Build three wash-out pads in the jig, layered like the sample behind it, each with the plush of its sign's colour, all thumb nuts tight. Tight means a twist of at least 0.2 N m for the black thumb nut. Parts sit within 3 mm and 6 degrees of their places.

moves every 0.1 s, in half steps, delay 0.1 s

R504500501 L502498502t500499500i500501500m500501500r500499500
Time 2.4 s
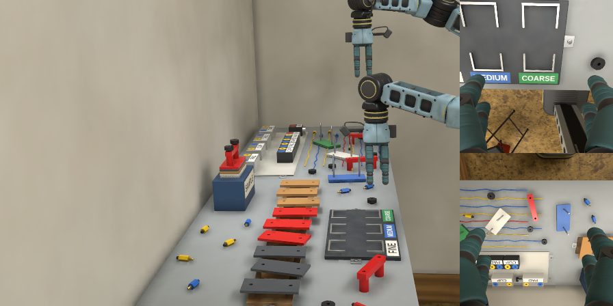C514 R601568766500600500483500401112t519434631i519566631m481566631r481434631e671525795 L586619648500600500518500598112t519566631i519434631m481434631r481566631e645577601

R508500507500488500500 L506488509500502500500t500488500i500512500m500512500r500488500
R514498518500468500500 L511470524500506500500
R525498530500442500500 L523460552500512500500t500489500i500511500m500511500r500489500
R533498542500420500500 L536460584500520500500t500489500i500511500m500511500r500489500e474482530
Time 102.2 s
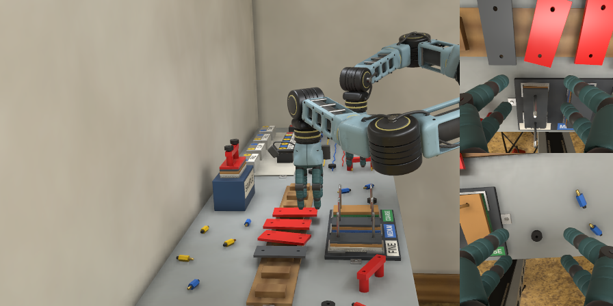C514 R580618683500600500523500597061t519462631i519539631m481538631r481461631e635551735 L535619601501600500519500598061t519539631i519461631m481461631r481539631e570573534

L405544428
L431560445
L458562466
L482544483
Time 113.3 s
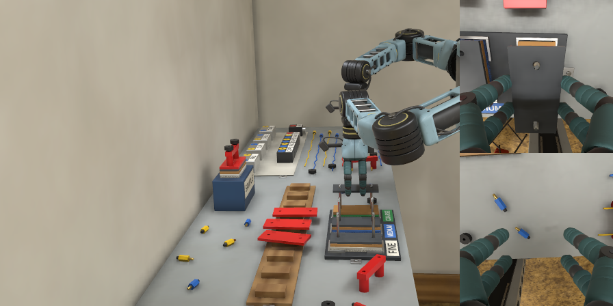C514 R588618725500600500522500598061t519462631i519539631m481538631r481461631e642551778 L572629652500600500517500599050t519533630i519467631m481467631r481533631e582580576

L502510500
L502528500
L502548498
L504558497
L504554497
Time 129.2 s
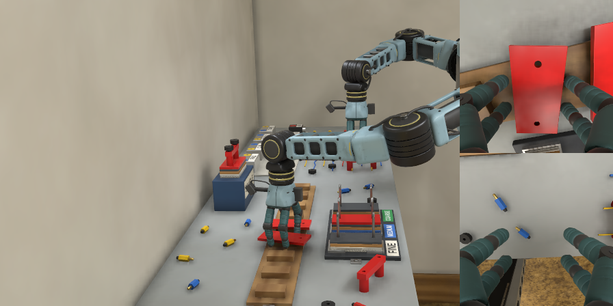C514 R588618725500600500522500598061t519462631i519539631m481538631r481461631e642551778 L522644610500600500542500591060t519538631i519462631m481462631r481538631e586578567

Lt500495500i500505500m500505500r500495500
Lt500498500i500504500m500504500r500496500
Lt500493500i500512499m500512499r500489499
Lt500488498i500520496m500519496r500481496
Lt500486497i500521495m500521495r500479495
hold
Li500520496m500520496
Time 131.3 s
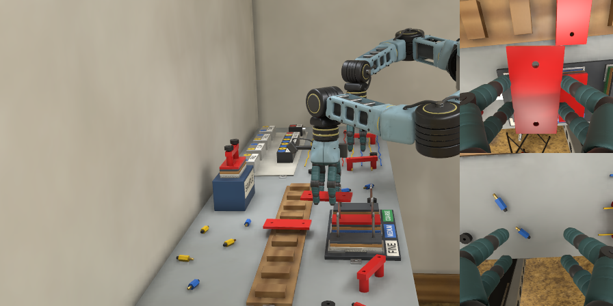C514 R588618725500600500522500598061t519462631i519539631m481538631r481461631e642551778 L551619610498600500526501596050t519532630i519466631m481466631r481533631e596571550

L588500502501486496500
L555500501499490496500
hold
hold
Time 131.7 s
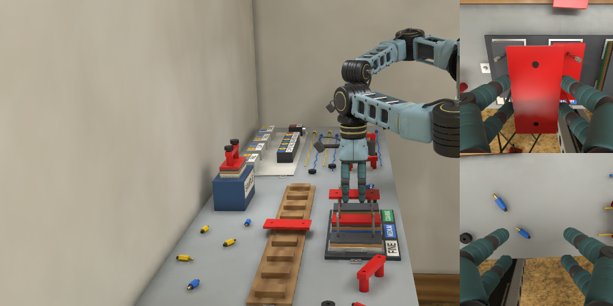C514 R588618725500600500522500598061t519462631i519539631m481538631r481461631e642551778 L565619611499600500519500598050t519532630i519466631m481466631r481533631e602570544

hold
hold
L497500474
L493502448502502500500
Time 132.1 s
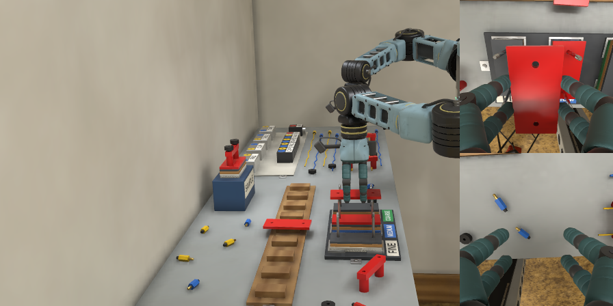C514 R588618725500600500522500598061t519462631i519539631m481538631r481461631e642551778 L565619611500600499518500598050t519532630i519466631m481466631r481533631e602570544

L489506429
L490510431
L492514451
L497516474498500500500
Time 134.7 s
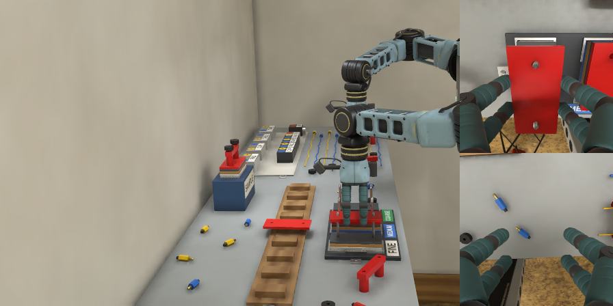C514 R588618725500600500522500598061t519462631i519539631m481538631r481461631e642551778 L562629598500600500519500598050t519532630i519466631m481466631r481533631e611568538

hold
L502518500500502500500
L502538500
L502552500
L502550500e496508503
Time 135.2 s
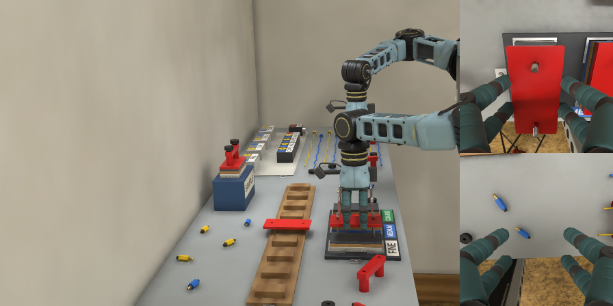C514 R588618725500600500522500598061t519462631i519539631m481538631r481461631e642551778 L562633598500600500520500598050t519532630i519466631m481466631r481533631e610569538

L502542500e495502503
L502530502e496506503
L502516502e496504503
hold
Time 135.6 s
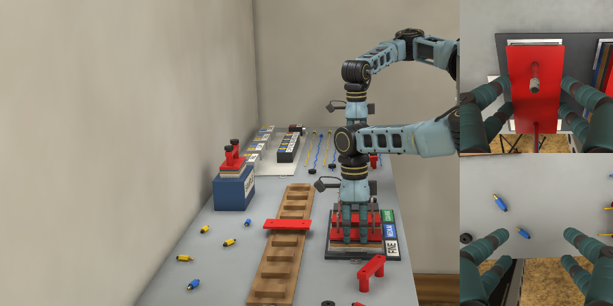C514 R588618725500600500522500598061t519462631i519539631m481538631r481461631e642551778 L562640598500600500520500598050t519532630i519466631m481466631r481533631e610570539

hold
L502500500
hold
Lt500491499i500516497m500516497r500485498
Lt500497499i500505499m500505499r500495499
Lt500501500i500499500m500499500r500501500
Lt500503500i500497500m500497500r500503500
Lt500505500i500495500m500495500r500505500
Lt500504500
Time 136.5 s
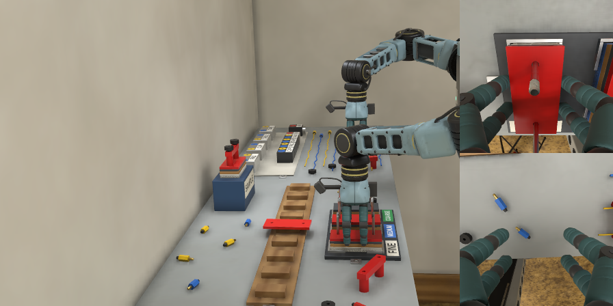C514 R588618725500600500522500598061t519462631i519539631m481538631r481461631e642551778 L562640598500600500520500598054t519534630i519464631m481464631r481535631e610570539

Li500498500m500498500
Lm500499500
hold
Lt500501500
L502496500
L502474500t500501501
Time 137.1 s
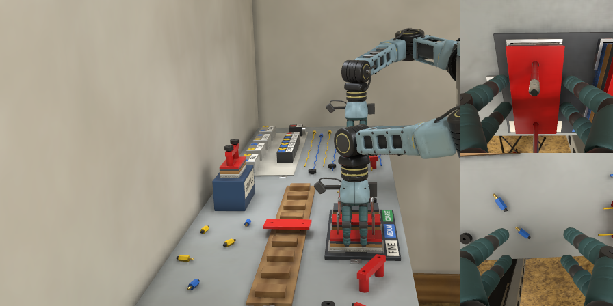C514 R588618725500600500522500598061t519462631i519539631m481538631r481461631e642551778 L562640598500600500520500598061t519538630i519461631m481461631r481538631e610570539

L500444502
L488414513
L473400528
L449414551
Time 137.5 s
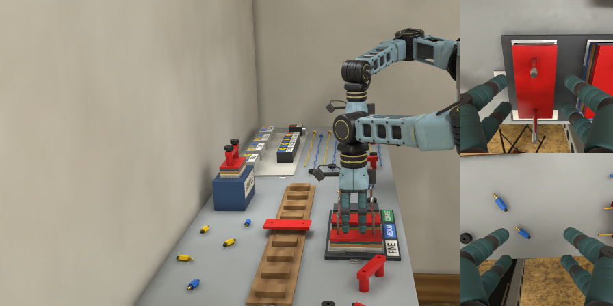C514 R588618725500600500522500598061t519462631i519539631m481538631r481461631e642551778 L561630599499600500520500598062t519539631i519461631m481461631r481538631e610569539

L429440570500502500500
L415470583
L408486589500502500500
L407496591
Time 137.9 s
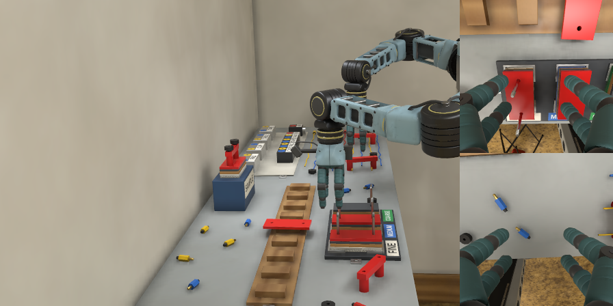C514 R588618725500600500522500598061t519462631i519539631m481538631r481461631e642551778 L549621610500600500521500598062t519539631i519461631m481461631r481539631e598570548

L409502591500502502500
L410516588
L419534580501504504500
L439550558
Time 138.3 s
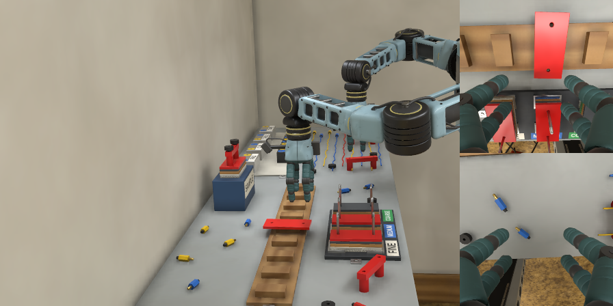C514 R588618725500600500522500598061t519462631i519539631m481538631r481461631e642551778 L533622626501600500522500598062t519539631i519461631m481461631r481539631e584572566

L464556534
L486542513
hold
L500506498
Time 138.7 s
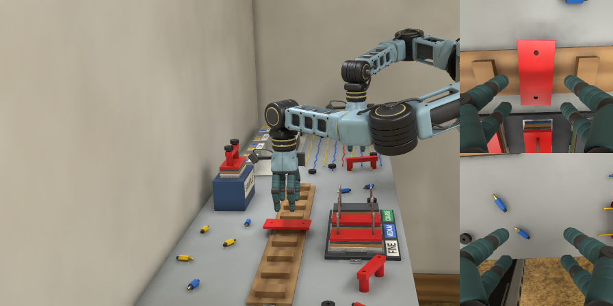C514 R588618725500600500522500598061t519462631i519539631m481538631r481461631e642551778 L526630632500600500523500597062t519539631i519461631m481461631r481539631e580575577

L502502498
hold
hold
hold
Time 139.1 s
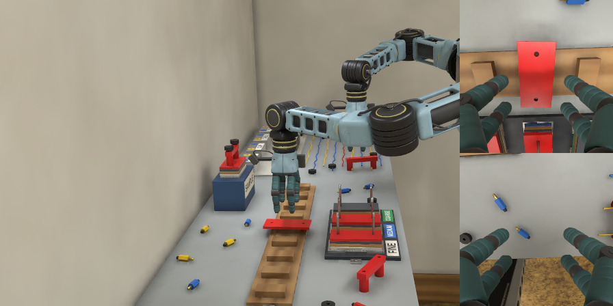C514 R588618725500600500522500598061t519462631i519539631m481538631r481461631e642551778 L526630632499600500523500597062t519539631i519461631m481461631r481539631e580575577

L502518500
L502538500
L502556500500500498500
L500560498
L500552498
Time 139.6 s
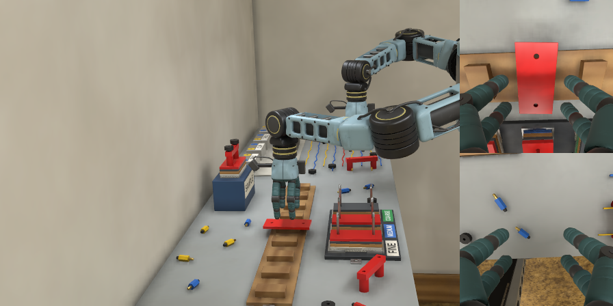C514 R588618725500600500522500598061t519462631i519539631m481538631r481461631e642551778 L526636632500600500523500597062t519539631i519461631m481461631r481539631e581577578

L502538498
L502520500
hold
hold
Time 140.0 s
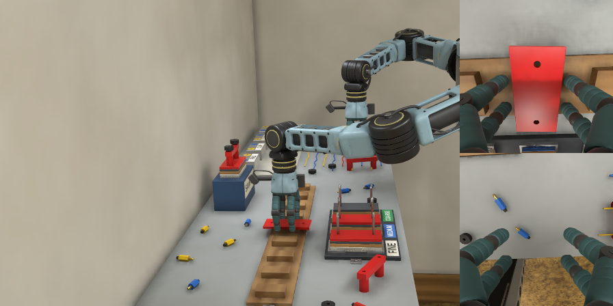C514 R588618725500600500522500598061t519462631i519539631m481538631r481461631e642551778 L526643632501600500523500597062t519539631i519461631m481461631r481539631e581580580

hold
Lt500495500i500505500m500505500r500495500
hold
Li500505500m500505500r500495500
Lt500495500i500505500m500505500r500495500
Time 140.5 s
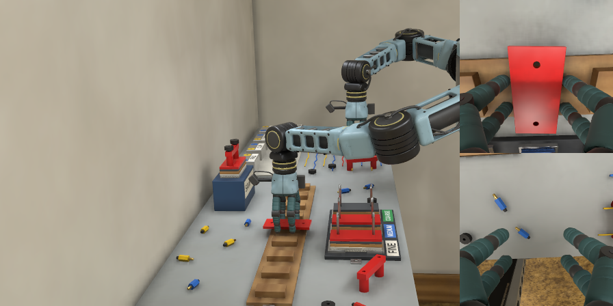C514 R588618725500600500522500598061t519462631i519539631m481538631r481461631e642551778 L526643632500600500523500597056t519536631i519463631m481464631r481536631e581580580

Lt500499500i500501500m500501500r500499500
Lt500495499i500508499m500508499r500492499
Lt500490498i500516497m500516497r500484497
Lt500486497i500522496m500522496r500478496
hold
Li500521496r500480496
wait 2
L504494499
L506472499
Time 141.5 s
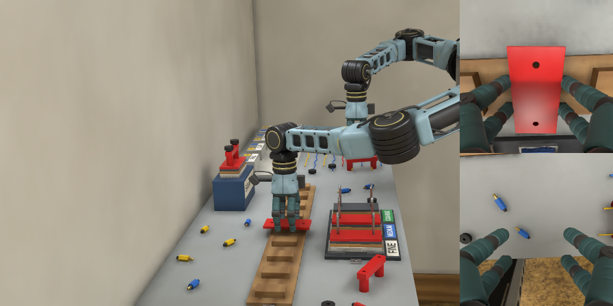C514 R588618725500600500522500598061t519462631i519539631m481538631r481461631e642551778 L526643632500600500523500597050t519533631i519466631m481466631r481533631e581580580

L510444500
L525414501
L546398505500498500500
L575402509500496500500
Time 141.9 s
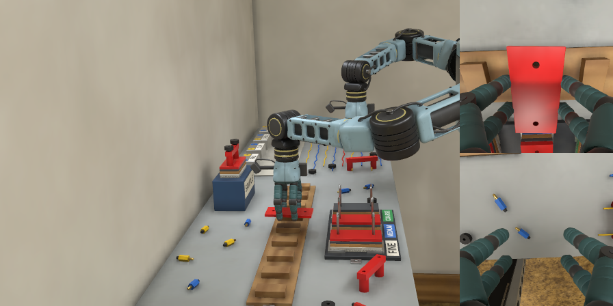C514 R588618725500600500522500598061t519462631i519539631m481538631r481461631e642551778 L528634633500600500523500597050t519533631i519466631m481466631r481533631e581578577

L599418512
L615446513500496498500
L626466515500496498500
L630484516500494498500
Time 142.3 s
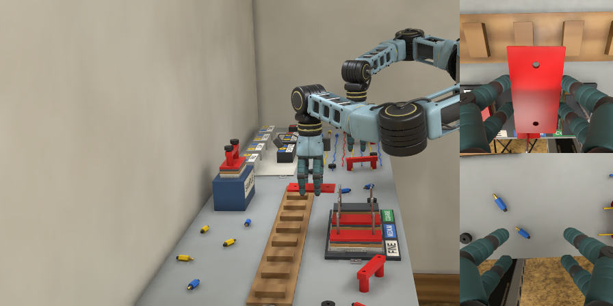C514 R588618725500600500522500598061t519462631i519539631m481538631r481461631e642551778 L544620635499600500521500598050t519533631i519466631m481466631r481533631e583574570

L630494516
L613500513499496496500
L590500512499496496500
L557500507
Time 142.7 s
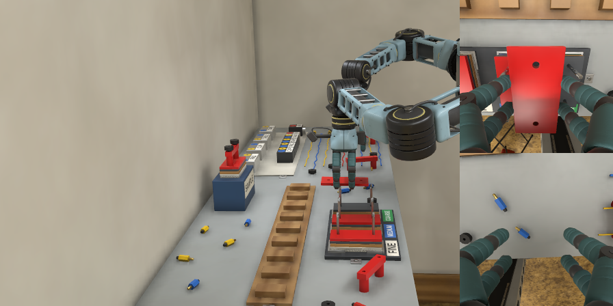C514 R588618725500600500522500598061t519462631i519539631m481538631r481461631e642551778 L565619638499600500518500598050t519533631i519466631m481466631r481533631e586575565

L527500503
hold
hold
hold
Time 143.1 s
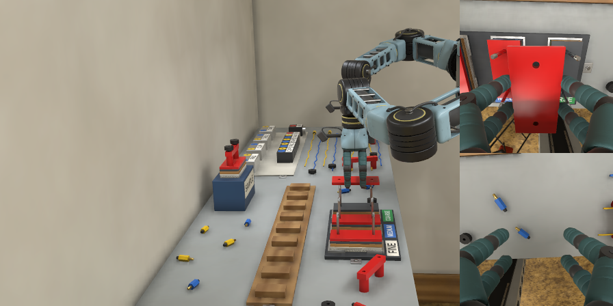C514 R588618725500600500522500598061t519462631i519539631m481538631r481461631e642551778 L570619638500600500517500599050t519533631i519466631m481466631r481533631e586576564

L508500527
L511502553500502500500
L515506572
L515510572
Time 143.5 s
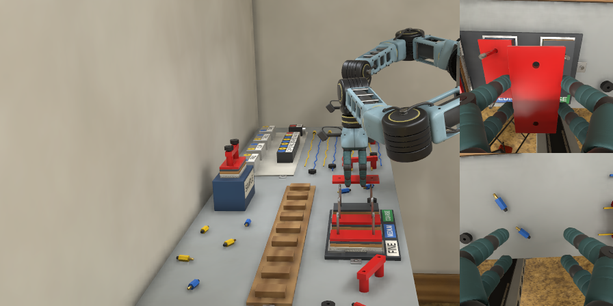C514 R588618725500600500522500598061t519462631i519539631m481538631r481461631e642551778 L571620643500600500517500598050t519533631i519466631m481466631r481533631e585576568

L513516550
L507518525
L503518505
L502518498
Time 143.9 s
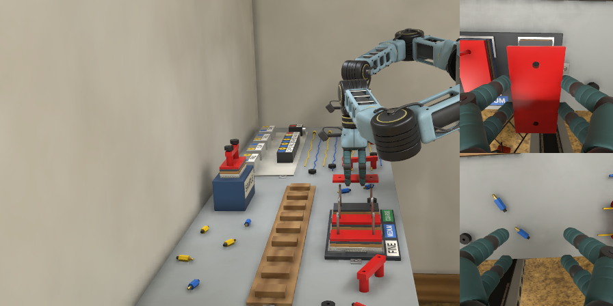C514 R588618726500600500522500598061t519462631i519539631m481538631r481461631e642551778 L572622652500600499518501598050t519533631i519466631m481466631r481533631e581578577

L502518498
L502518498
L502512498
hold
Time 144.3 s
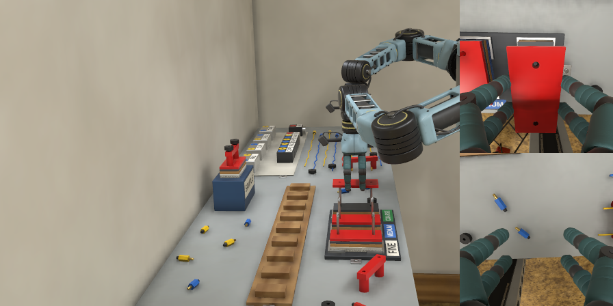C514 R588618725500600500522500598061t519462631i519539631m481538631r481461631e642551778 L572626652500600500518500598050t519533631i519466631m481466631r481533631e582579577

hold
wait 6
L502504498
L502508498500500502500
L502512498
